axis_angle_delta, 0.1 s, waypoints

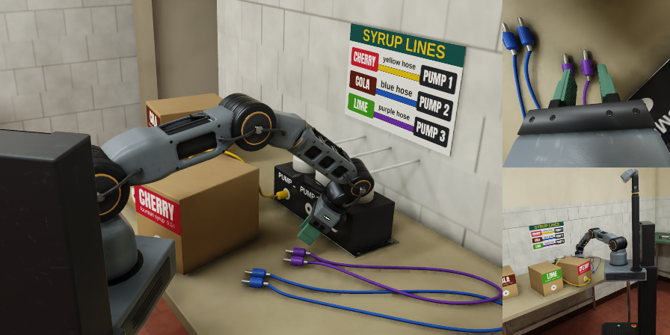R 454 -342 70, 1 55 -83, 100 0 1, 36. Base. Camera -749 -469 751, 90 20 -39, 22 -98 0

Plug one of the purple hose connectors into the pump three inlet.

position: 0.0 0.1 -0.8; gripper: 2.8
base: 0.0 0.0 0.0
